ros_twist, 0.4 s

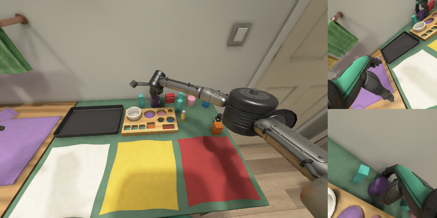R 700 -5 832, 5 0 -100, 100 1 5, 51, tips 15 11 125, 24 75 125, 6 77 125, -10 40 60, -21 39 54. L 330 432 1009, -1 1 -100, -100 0 1, 96, tips 15 12 123, 21 -106 124, 4 -106 125, -13 -107 122, -28 -104 102. Base. Head -5 36. Camera 149 -7 1282, 71 -7 -70, -9 -100 1

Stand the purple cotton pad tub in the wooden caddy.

right_twist: {linear: {x: 0.000, y: 0.000, z: 0.009}, angular: {x: 0.00, y: 0.00, z: 0.00}}
right_gripper: {position: 0.036}
right_thumb: {thumb_x: 0.000, thumb_y: 0.000, thumb_z: 0.000}
right_index: {index_x: 0.000, index_y: 0.000, index_z: 0.000}
right_middle: {middle_x: 0.000, middle_y: 0.000, middle_z: 0.000}
right_ring: {ring_x: 0.000, ring_y: 0.002, ring_z: -0.006}
right_little: {little_x: 0.000, little_y: 0.001, little_z: -0.003}
left_twist: {linear: {x: 0.000, y: 0.000, z: 0.000}, angular: {x: 0.00, y: 0.00, z: 0.00}}
left_gripper: {position: 0.096}
left_thumb: {thumb_x: 0.000, thumb_y: 0.000, thumb_z: 0.000}
left_index: {index_x: 0.000, index_y: 0.000, index_z: 0.000}
left_middle: {middle_x: 0.000, middle_y: 0.000, middle_z: 0.000}
left_ring: {ring_x: 0.000, ring_y: 0.000, ring_z: 0.000}
left_little: {little_x: 0.000, little_y: 0.000, little_z: 0.000}
cmd_vel: {linear: {x: 0.000, y: 0.000}, angular: {z: 0.000}}
head: {pan: 0.00, tilt: 0.00}
